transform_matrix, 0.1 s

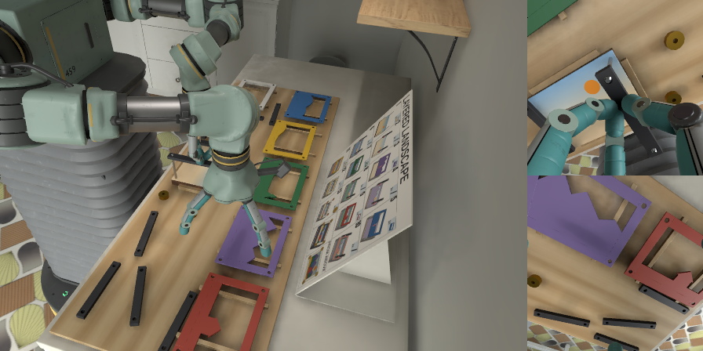R 599 -287 960, 0 0 -100, -1 -100 0, 142, tips 0 -89 143, 77 44 143, -77 44 143. L 453 -88 933, 0 0 -100, 0 -100 0, 3, tips 0 16 146, 5 -3 146, -5 -4 146. Base. Camera 770 -735 1499, -19 73 -66, 96 28 3
right matrix: 1.000 -0.012 -0.001 0.599 -0.012 -1.000 0.002 -0.287 -0.001 -0.002 -1.000 0.960; gripper: 0.142; thumb: 0.000 -0.089 0.143; index: 0.077 0.044 0.143; middle: -0.077 0.044 0.143
left matrix: 1.000 -0.005 0.005 0.453 -0.005 -1.000 0.001 -0.088 0.005 -0.001 -1.000 0.933; gripper: 0.003; thumb: 0.000 0.016 0.146; index: 0.005 -0.003 0.146; middle: -0.005 -0.004 0.146
base: 0.000 0.000 0.000

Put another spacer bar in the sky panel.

right matrix: 1.000 -0.012 -0.001 0.598 -0.012 -1.000 0.002 -0.287 -0.001 -0.002 -1.000 0.960
left matrix: 1.000 -0.005 0.004 0.453 -0.005 -1.000 0.001 -0.087 0.004 -0.001 -1.000 0.927; gripper: 0.027; thumb: 0.000 -0.009 0.130; index: -0.024 0.015 0.118; middle: 0.024 0.014 0.119
